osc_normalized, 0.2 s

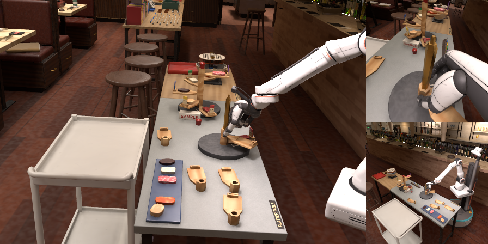R 671 -42 91, 42 19 -89, 39 -92 -1, 27, tips 21 33 176, 22 100 178, 9 61 105, -14 57 94, -30 56 85. Base. Camera 52 1447 789, 45 -80 -39, -86 -51 5

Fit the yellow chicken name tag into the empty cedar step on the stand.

[-0.096, -0.039, 0.091, 0.000, 0.000, 0.000, 0.61, 0.000, 0.000, 0.000, 0.000, 0.000, 0.000, 0.000, 0.000, 0.000, 0.000, 0.000, 0.000, 0.000, 0.000, 0.000, 0.000, 0.000, 0.000]
